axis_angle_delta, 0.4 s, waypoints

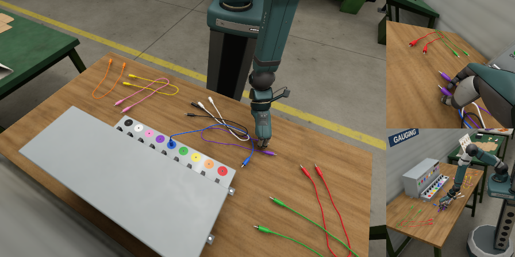R 517 255 835, -4 19 -98, 98 20 0, 11, tips 15 28 124, 15 65 125, 6 44 74. Camera 929 135 1447, -51 -20 -83, -35 94 -1

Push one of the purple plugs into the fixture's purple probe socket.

position: 0.0 0.0 -0.1; gripper: 0.1; thumb: 0.0 0.8 0.0; index: 0.0 -0.7 0.0; middle: 0.0 0.0 0.0
